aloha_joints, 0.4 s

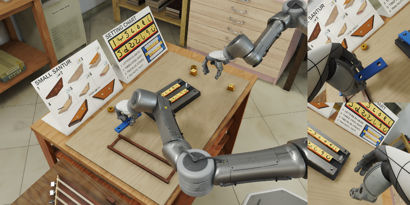R joints 81 57 -83 126 49 -85 104, 625 -140 964, 0 0 -100, 98 -21 0, 40, tips 14 23 134, 26 79 136, 7 79 135, -11 43 71. L joints 67 58 -68 89 58 -54 46, 793 294 917, 1 0 -100, -99 13 -1, 20, tips 16 -34 133, 26 -71 135, 6 -71 135, -11 -45 62. Torso joints 676. Base. Camera 222 919 1843, 41 -59 -70, -82 -57 0
[1.163, 1.010, -1.194, 1.545, 1.015, -0.950, 0.805, 0.19, 0.016, -0.034, 0.133, 0.026, -0.071, 0.135, 0.006, -0.071, 0.135, -0.011, -0.045, 0.062, 1.419, 0.991, -1.457, 2.201, 0.860, -1.482, 1.812, 0.39, 0.014, 0.023, 0.134, 0.026, 0.079, 0.136, 0.007, 0.079, 0.135, -0.011, 0.043, 0.071, 0.676, 0.000, 0.000, 0.000]

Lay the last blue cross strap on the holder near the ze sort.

[1.235, 0.905, -1.215, 1.555, 1.268, -0.857, 0.347, 0.05, 0.018, -0.059, 0.124, 0.024, -0.058, 0.131, 0.006, -0.058, 0.130, -0.011, -0.047, 0.060, 1.418, 0.991, -1.457, 2.202, 0.859, -1.482, 1.813, 0.39, 0.014, 0.023, 0.134, 0.026, 0.079, 0.136, 0.007, 0.079, 0.135, -0.011, 0.043, 0.071, 0.677, 0.000, 0.000, 0.000]
